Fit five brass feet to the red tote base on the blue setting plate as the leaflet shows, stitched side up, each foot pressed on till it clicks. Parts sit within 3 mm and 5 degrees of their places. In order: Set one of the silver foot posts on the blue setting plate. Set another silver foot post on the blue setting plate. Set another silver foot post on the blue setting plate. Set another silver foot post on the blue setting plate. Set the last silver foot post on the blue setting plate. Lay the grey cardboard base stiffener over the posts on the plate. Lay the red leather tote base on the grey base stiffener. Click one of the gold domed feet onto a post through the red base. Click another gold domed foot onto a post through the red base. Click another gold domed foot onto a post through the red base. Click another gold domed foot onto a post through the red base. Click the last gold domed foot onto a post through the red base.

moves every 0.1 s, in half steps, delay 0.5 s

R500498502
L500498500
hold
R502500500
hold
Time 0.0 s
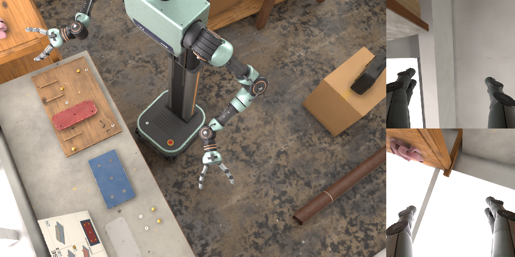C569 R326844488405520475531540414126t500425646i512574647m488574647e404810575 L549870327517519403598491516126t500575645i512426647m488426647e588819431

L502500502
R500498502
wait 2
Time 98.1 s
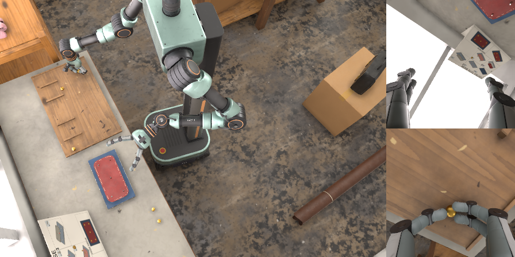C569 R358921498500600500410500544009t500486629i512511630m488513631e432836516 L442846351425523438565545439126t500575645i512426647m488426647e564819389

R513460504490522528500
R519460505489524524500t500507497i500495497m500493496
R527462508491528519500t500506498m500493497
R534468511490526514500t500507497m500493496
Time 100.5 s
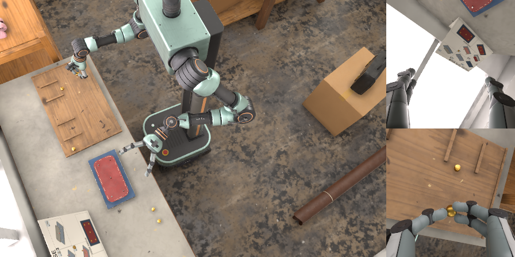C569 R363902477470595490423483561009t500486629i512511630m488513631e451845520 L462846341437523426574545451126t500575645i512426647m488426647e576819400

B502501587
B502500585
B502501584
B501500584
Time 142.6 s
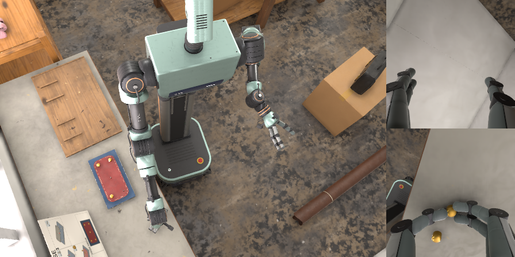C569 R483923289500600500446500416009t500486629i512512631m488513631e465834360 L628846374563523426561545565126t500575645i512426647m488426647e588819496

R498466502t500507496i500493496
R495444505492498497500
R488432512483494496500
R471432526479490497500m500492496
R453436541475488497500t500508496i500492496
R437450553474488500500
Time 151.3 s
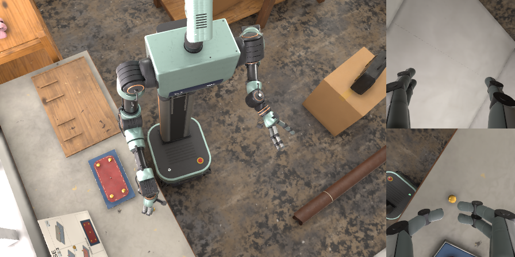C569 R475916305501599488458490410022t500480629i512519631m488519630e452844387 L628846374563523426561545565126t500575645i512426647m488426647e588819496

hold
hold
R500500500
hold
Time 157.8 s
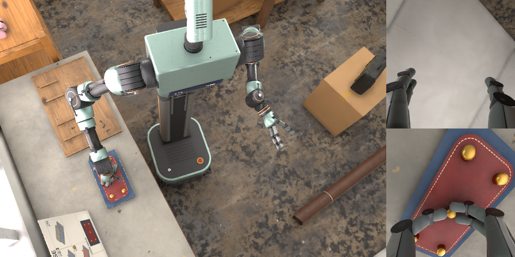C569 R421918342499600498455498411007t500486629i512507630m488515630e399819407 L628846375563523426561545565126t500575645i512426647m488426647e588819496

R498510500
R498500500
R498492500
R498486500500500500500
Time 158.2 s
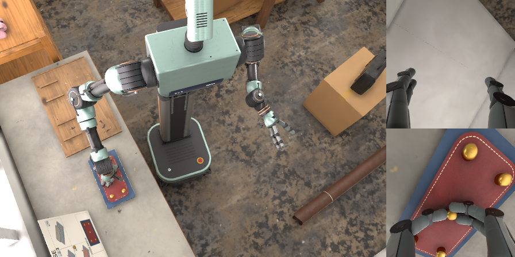C569 R421919342499600498455498411007t500486627i512505628m488516630e400820407 L628846375563523426561545565126t500575645i512426647m488426647e588820496

R500486500
hold
hold
Rt500509495i500498499m500488494
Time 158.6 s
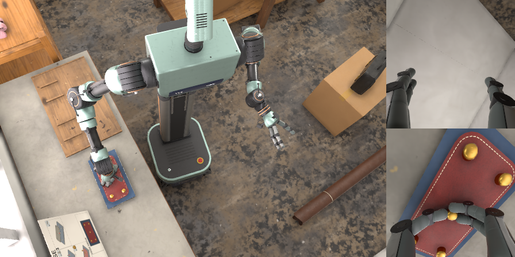C569 R421918342499600498455498411006t500487629i512505628m488515631e399820407 L627846374563523426561545565126t500575645i512426647m488426647e588820496

R502496500
hold
Rt500504498i500499500m500494497
R500500500t500500499i500499500m500499500
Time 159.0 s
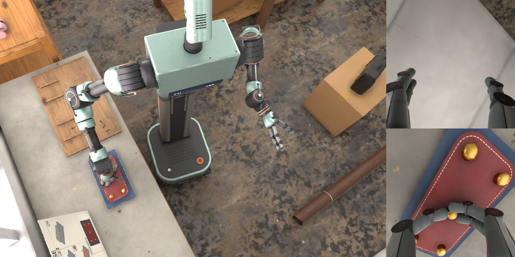C569 R421917342499600498455498411006t500487629i512505628m488515632e398818407 L627846374563523426561545565126t500575645i512426647m488426647e588820496

R500502502t500498500i500502500m500501500
Rt500497500i500503500m500503500
Rt500496500i500505500m500504500
Rt500494500i500511501m500506499
Ri500511502m500502499
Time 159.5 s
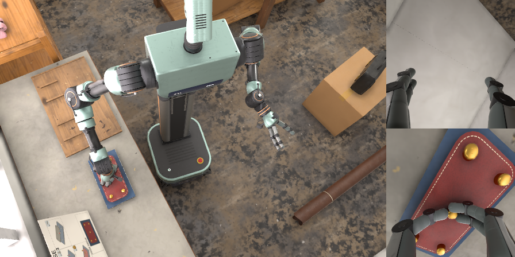C569 R421917341499600498455498411006t500487629i512505628m488516632e398818407 L627846374563523426561545565126t500575645i512426647m488426647e588819496

hold
Rt500499500i500505501
R500490500t500494501i500508501m500505499
R500476500t500486502i500516503m500513502
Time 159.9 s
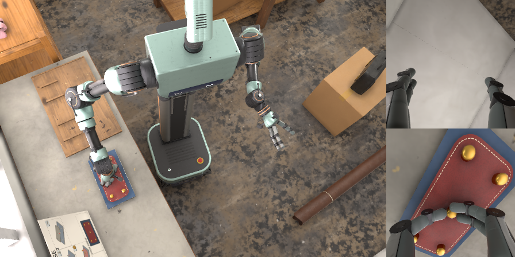C569 R421917342499600498455498411015t500482629i512510628m488520632e398819407 L627846374563523426561545565126t500575645i512426647m488426647e588819496

R500456500496500503500t500484507i500518508m500517507
R500438498493502505500m500513507
R503422494487500508500
R508414485481500511500t500498501
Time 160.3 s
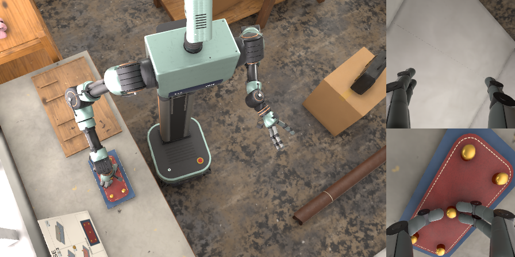C569 R421917342499600498455498411023t500479629i512518630m488520631e398818407 L627846374563523426561545565126t500575645i512426647m488426647e588820496

R511416480483500508500
R513434476500500498500
R512454470513500492500
R513462460513500492500t500499501
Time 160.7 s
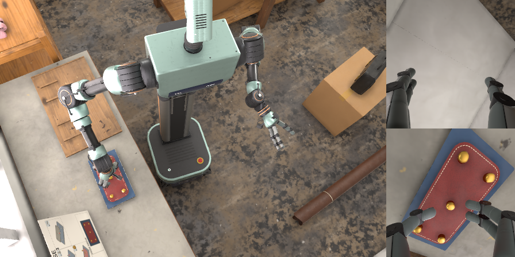C569 R420907341496600494455493411056t500463636i512536637m488537638e389805403 L627846374563523426561545565126t500575645i512426647m488426647e588820496

R512464458503500495500
R510474468487500506500
R511484476475500511500
R515488474471500510500
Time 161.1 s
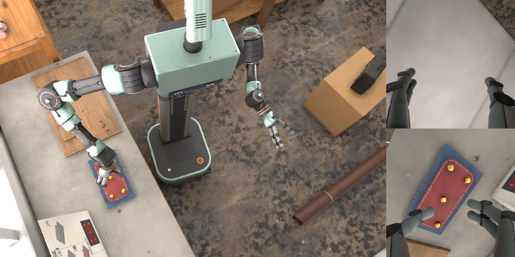C569 R423892336495599490455489411058t500462636i512537638m488538638e382785387 L627846374563523426561545565126t500575645i512426647m488426647e588820496

R515488466477500507500
R513492464486500504500
R511496466494500501500
R507498481
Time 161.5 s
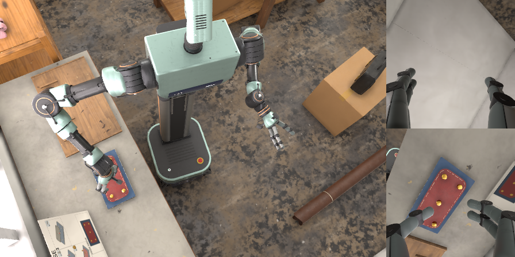C569 R424887329494599487456485412059t500461637i512537638m488538638e382785385 L627846374563523426561545565126t500575645i512426647m488426647e588820496

hold
hold
hold
hold
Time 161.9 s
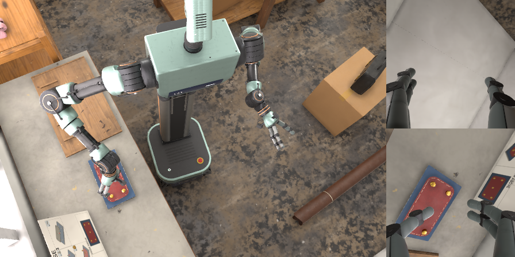C569 R427885322490596474456472415059t500461638i512537638m488538638e386798392 L627846375563523426561545565126t500575645i512426647m488426647e588819496

hold
hold
R500500502
hold
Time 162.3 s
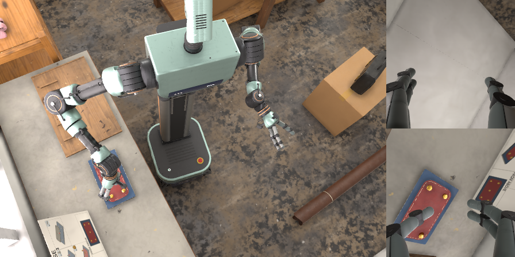C569 R428885320490596473456472415059t500461638i512537638m488538638e386800392 L627846374563523426561545565126t500575645i512426647m488426647e588819496

hold
hold
hold
hold
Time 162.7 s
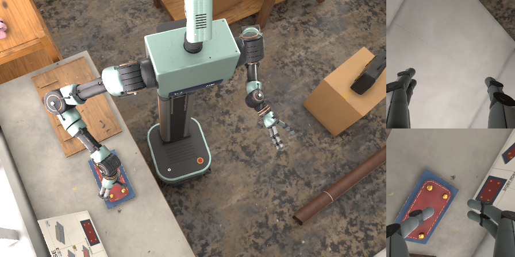C569 R428885320490596473456472415059t500461638i512537638m488538638e386800393 L627846374563523426561545565126t500575645i512426647m488426647e588820496

hold
hold
hold
hold
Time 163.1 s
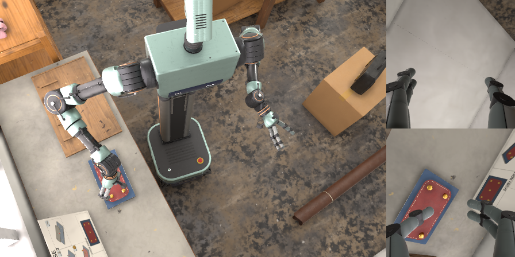C569 R428885320490596473456472415059t500461638i512537638m488538638e386800393 L627846374563523426561545565126t500575645i512426647m488426647e588820496

done
